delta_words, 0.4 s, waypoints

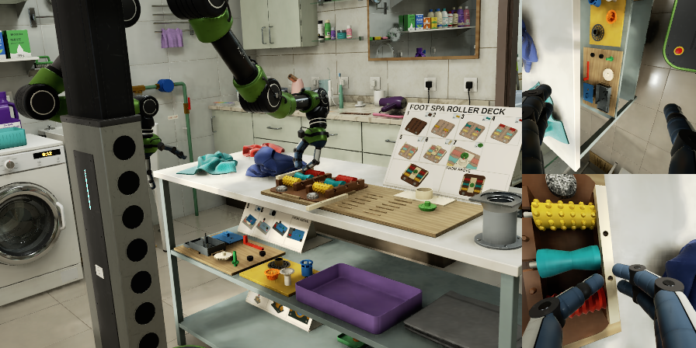R 116 440 1900, -45 89 7, -59 -35 72, 12, tips 0 -15 144, 12 12 146, -12 16 147. L -351 412 1853, 40 85 35, -64 53 -56, 126, tips 0 75 145, 12 -74 147, -12 -74 147. Base. Camera 509, -2 24 97, 100 7 0

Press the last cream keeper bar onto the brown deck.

R right 8 up 13 near 88 tipnear 1 ccw 1 tipright 8 open 9t500495501i500506501m500502500 L right 0 tipaway 0i500500500m500500500 B499500500
